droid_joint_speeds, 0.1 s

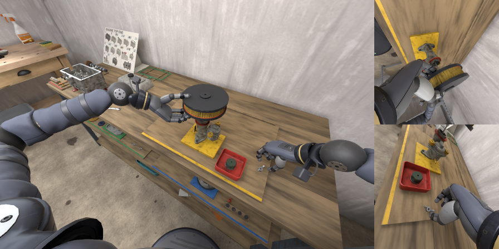R joints 101 70 -116 127 71 -39 20, 444 -207 64, 0 0 -100, 72 69 0, 17, tips 15 24 125, 15 69 125, 6 43 74, -10 40 66, -22 39 60. L joints 62 66 -62 117 113 -38 143, 518 109 237, 33 -92 20, -10 18 98, 42, tips 15 -19 124, 21 -76 125, 4 -76 125, -12 -75 121, -28 -72 109. Torso joints 647. Base. Camera 129 18 539, 67 17 -72, 24 -97 0

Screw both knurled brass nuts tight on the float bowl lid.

[-0.01, 0.02, 0.00, 0.00, 0.01, 0.02, -0.02, 0.82, 0.000, 0.000, 0.000, 0.000, 0.000, 0.000, 0.000, 0.000, 0.000, 0.000, 0.000, 0.000, 0.000, 0.000, 0.000, -0.21, -0.05, -0.06, -0.04, -0.07, 0.15, -0.18, 0.72, 0.000, 0.000, 0.000, 0.000, 0.000, 0.000, 0.000, 0.000, 0.000, 0.000, 0.000, 0.000, 0.000, 0.000, 0.000, 0.000, 0.000, 0.000, 0.00]
